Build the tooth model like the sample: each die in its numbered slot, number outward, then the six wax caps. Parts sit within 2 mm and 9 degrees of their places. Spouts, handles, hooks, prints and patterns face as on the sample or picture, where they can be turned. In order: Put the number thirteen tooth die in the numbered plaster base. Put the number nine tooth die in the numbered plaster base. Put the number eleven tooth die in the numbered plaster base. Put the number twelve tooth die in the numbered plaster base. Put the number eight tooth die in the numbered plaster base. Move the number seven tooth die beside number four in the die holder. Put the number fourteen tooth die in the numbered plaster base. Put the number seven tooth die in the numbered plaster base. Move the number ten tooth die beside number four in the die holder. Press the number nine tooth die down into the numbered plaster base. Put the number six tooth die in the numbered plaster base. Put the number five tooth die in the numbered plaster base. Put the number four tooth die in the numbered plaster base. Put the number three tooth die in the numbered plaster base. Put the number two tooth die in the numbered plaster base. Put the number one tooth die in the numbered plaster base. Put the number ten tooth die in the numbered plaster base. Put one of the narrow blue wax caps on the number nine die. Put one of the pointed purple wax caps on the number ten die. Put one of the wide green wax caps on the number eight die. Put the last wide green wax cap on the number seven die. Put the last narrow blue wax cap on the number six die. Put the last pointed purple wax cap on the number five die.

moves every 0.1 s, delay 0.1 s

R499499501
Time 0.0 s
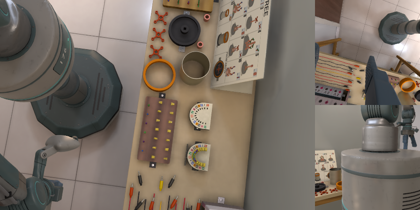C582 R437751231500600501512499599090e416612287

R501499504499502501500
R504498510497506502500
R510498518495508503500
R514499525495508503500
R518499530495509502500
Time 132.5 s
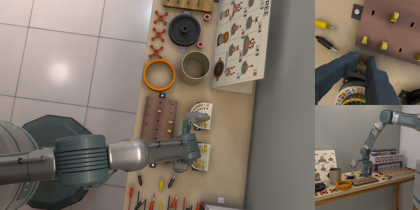C582 R526826250498599490513510599020e465689249

R498499491
R498499494
hold
hold
hold
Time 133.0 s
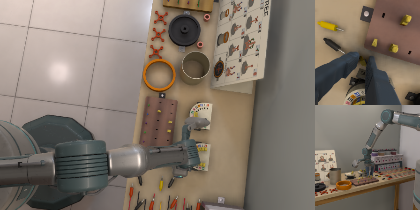C582 R525826247498600490513510599020e465688247

R499499497500494500500
R499499494500488500500
R499499492500485500500
R500499492500485500500
R500499492500486500500
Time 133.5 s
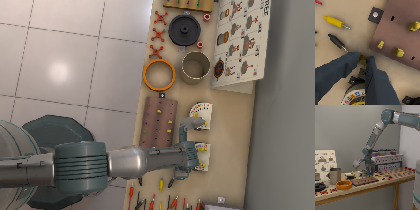C582 R525826245499600490499510600020e464688246

R500499492500486500500
R500499492500485500500
R500499493499485499500
R500499493499486499500
R500499493500486500500
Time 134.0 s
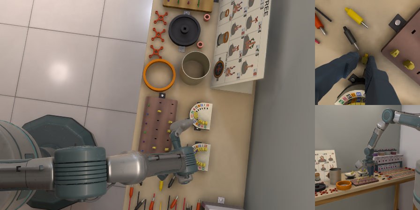C582 R526826241502599490472510595020e464687244

R501499492500486500500
R500499493500486500500
R500499493500486500500
R500499493500487500500
R500499495500492500500
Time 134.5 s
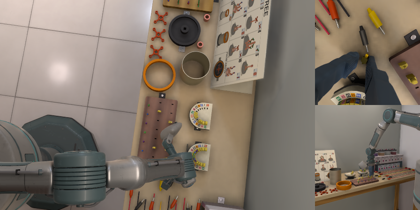C582 R527826238505600491447510584020e464686241

hold
hold
hold
R498498501
R498496502
R499490501
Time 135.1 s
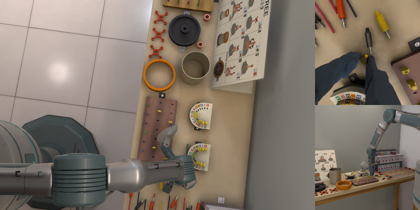C582 R527825237505600492441510580020e464686240

R499485500
R499480500502505500500
R498478501505510500500
R498475502507514500500
R498473502508516500500
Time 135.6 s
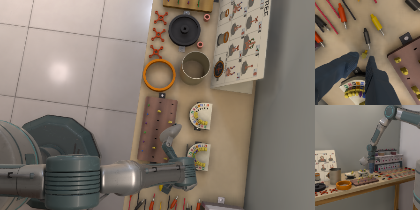C582 R527818238505600495447507585020e462680239

R499472502509517500500
R498474502510517500500
R499475503510517501500
R499476502510516501500
R500477502510516501500
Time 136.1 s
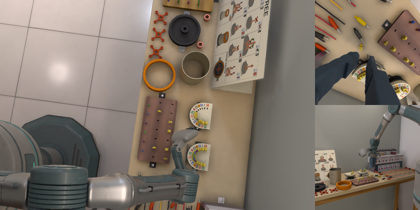C582 R527803239505599511480490597020e457670235

R499478502510516501500
R499480502510515501500
R499481502510515501500
R499482502511515502500
R500483502511515502500
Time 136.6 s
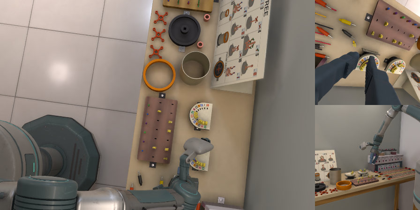C582 R527792241508596528509472595020e453664230

R500485502512515502500
R499486501512515502500
R499487501512514502500
R500488501511514503500
R500489501512514503500
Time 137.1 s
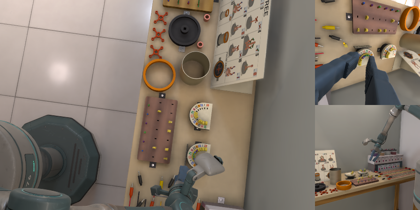C582 R527786241514589543534455583020e451661224

R500491501512514503500
R500492500512514503500
R500493501512514503500
R500494500512514503500
R500496500512514504500
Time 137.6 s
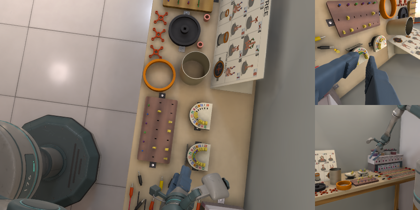C582 R528781242523578558558441556020e449661219

R500497500513513504500
R500498500513513504500
R501500500512514504500
R500501500512514504500
R500502499512513504500
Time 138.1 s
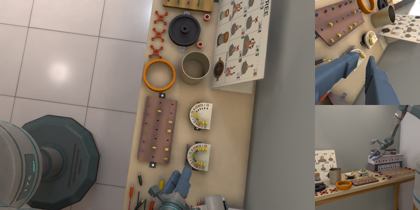C582 R529781241533566568574437524020e450663214

R500504499513513504500
R501505499513513504500
R501506498512513505500
R501507499512513505500
R500509499512514505500
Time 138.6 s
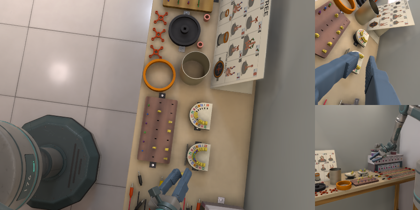C582 R530784240545553572582443490020e452668210

R500511498512514505500
R500512498512514505500
R501514498511514505500
R501515498511514505500
R500516498511514504500
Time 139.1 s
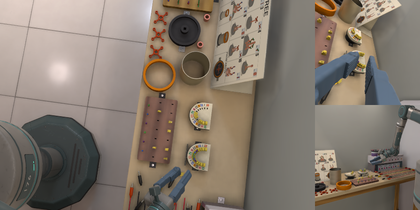C582 R531791239559543568580457458020e455675207

R500518498511514504500
R501519498511515505500
R501521498510515505500
R500522498510515504500
R500524498510515504500
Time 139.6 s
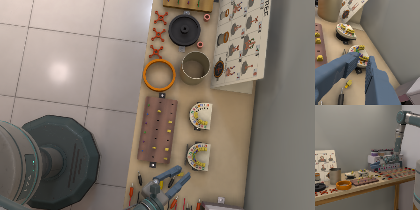C582 R532802237573536558567476430020e459686207

R500525497509516504500
R500526497508516504500
R500523498507514503500
R499519499505512502500
R499511499502507501500
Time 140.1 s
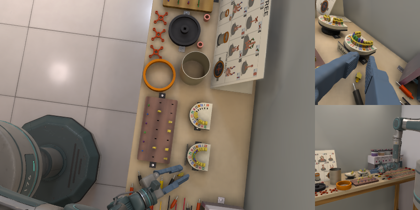C582 R533815235585533542546493412020e464699211

hold
R499499500500500500500
R499498501
R499499501
R500502501
R500505501
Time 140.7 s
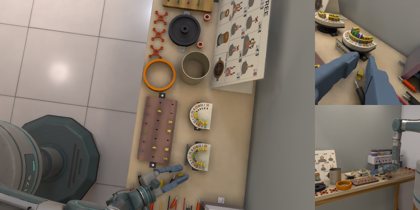C582 R533818235586534539543494410020e465701213

R500506501
R499505501
R498504501
R498503501
R499501501
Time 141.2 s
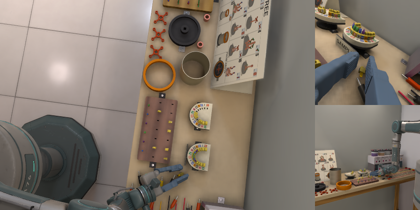C582 R533821235586534539543494410020e465705213

hold
hold
R499499500500500500491
hold
hold
hold
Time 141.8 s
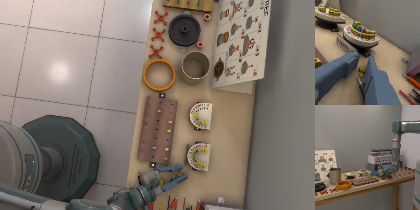C582 R533822236586534539543494410013e466706213

hold
R499499501
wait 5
R499497501
R499495501
R499493500
R499493500
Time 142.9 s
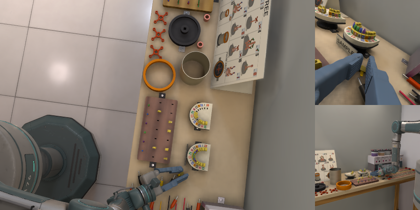C582 R533821236586534539543494410012e466705213

R499492500
R499492501
hold
hold
R499498500
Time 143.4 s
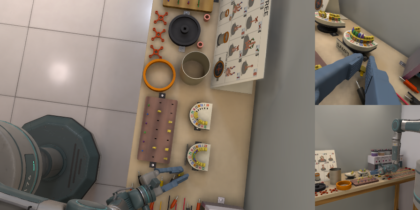C582 R533818236586534539543494410012e465702213

R499498500
hold
hold
R498494503500494500500
R495490505500488500500
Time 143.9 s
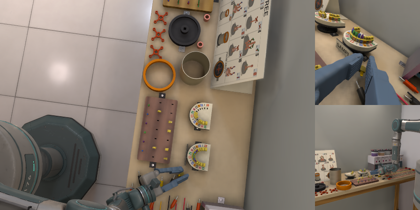C582 R533818236586534539543494410012e465702213

R491488507500484500500
R486488510500482500500
R483489513500481500500
R480492515500481500500
R477494517500481500500
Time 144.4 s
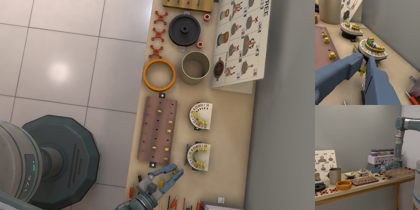C582 R526812241569534564569494428012e462698206

R475495517500482500500
R475497518500482500500
R475498518500481500500
R476500517500481500500
R477502515500482500500
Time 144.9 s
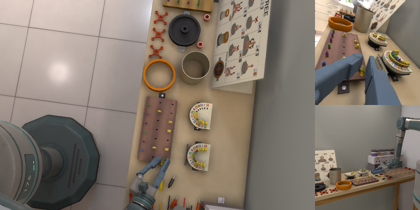C582 R513811250543534584590494456012e461697204

R480503514500482500500
R483504512500482500500
R488505508500483500500
R492505505500485500500
R495503502500491500500
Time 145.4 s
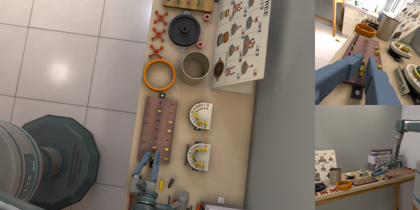C582 R505814255514534593599494487012e463702205

hold
hold
hold
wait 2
R500499502
hold
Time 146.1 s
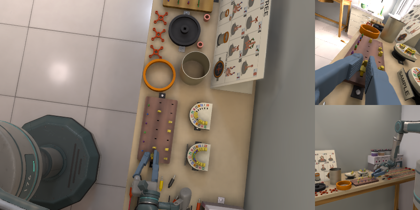C582 R504815255509533594600494492012e463705206

hold
hold
R499502501
R499506501
R499507501
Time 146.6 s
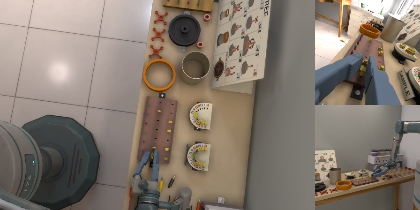C582 R504815256509533594600494492012e464705206

R499504500
R499502500
R499501500
hold
R499499501500500500505
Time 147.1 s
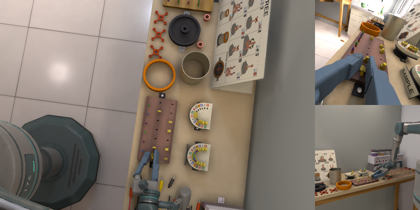C582 R504818256509533594600494492012e464708206

hold
hold
hold
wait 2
R500498500
R500495500
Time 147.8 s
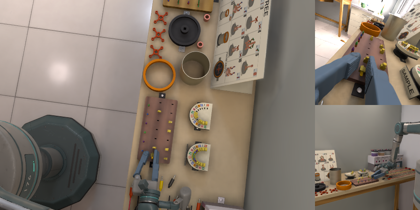C582 R504818256509533594600494492017e464708206

R500491501
R499489501
R499489501
R499492501
hold
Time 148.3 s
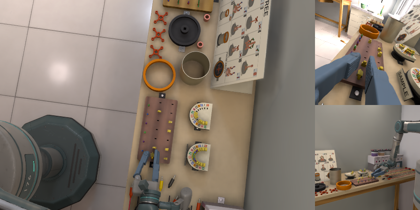C582 R504814256509533594600494492017e463704206

hold
R499499500
hold
hold
hold
R499499500
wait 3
R502492503498502500500
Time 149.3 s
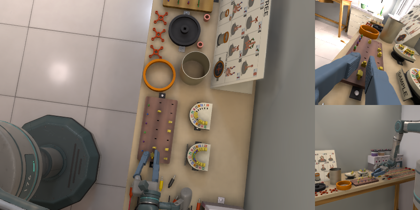C582 R504814256509533594600494492017e463704206

R507486507496504500500
R516483513494505499500
R524484519494506499500
R532485525494506500500
R538487529494506500500
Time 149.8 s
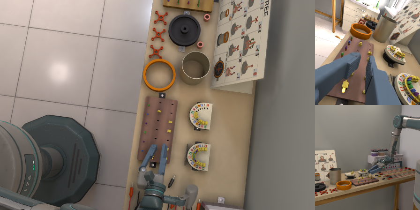C582 R513807262517541590598493484017e463694212

R541489531494506499500
R541491531494506499500
R541493530494506499500
R539495529494506499500
R534498525494506499500
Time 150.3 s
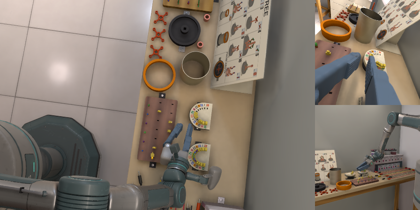C582 R535803279526551582596490476017e465690228

R529500521494507499500
R521503515494507499500
R514505509494506499500
R506503503496504500500
R501500500
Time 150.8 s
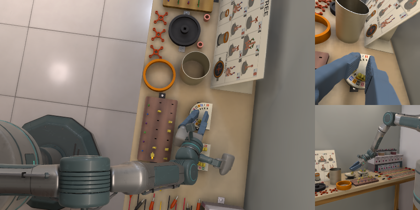C582 R547805288535559573593486467017e466691239

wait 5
R498498499
hold
hold
hold
R499502499
R499505499
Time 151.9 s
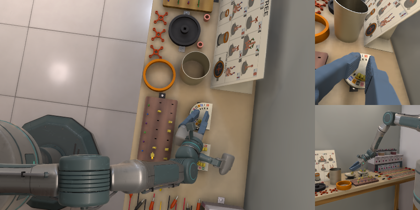C582 R547805288535559573593486466017e466691239

R498506500
R497506500
R497505500
R497507500
R498509500
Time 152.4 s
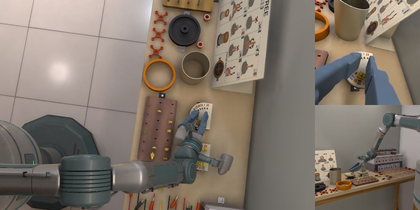C582 R547807288535559573593486466016e466693239

R498509500
R498509501
hold
hold
R499505501
R500502501
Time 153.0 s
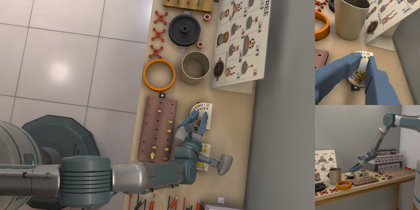C582 R547808288535559573593487466015e467694239

R500499501
R500497501499501499500
R500496500497505502500
R500495499494509506500
R498495498493512509500
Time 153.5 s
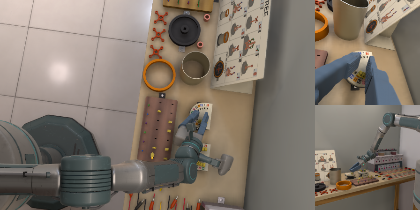C582 R548807287536561571592488464017e466692240

R498495496492514509500
R497496494492515509500
R496495494492515508500
R494496493493516507500
R493496492493517506500
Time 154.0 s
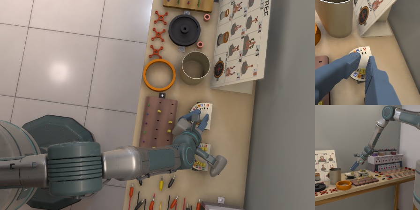C582 R547806285541576551582495442017e462681246

R492497491493517505500
R491496491493517504500
R489498490494517504500
R489497489494517503500
R488498488494518502500
